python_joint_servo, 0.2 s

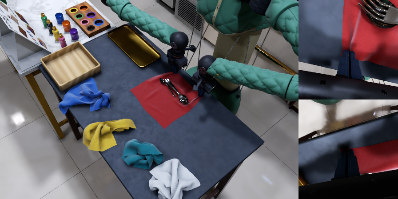R joints 74 15 -94 122 -108 91 -76, 472 143 13, 0 0 -100, -6 100 0, 2. L joints 98 76 -122 142 71 -74 78, 451 333 13, 0 0 -100, 17 -98 0, 2. Torso joints 626. Base. Camera 1094 902 1104, -30 -50 -81, -86 52 0
right.servo_j([1.291, 0.262, -1.645, 2.130, -1.882, 1.592, -1.323])
right.gripper.move(0.002)
left.servo_j([1.702, 1.321, -2.126, 2.475, 1.239, -1.286, 1.367])
left.gripper.move(0.002)
torso.move(0.626)
base.move(0.000, 0.000, 0.000)

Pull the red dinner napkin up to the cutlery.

right.servo_j([1.289, 0.265, -1.637, 2.124, -1.861, 1.590, -1.333])
right.gripper.move(0.003)
left.servo_j([1.706, 1.316, -2.122, 2.467, 1.268, -1.295, 1.349])
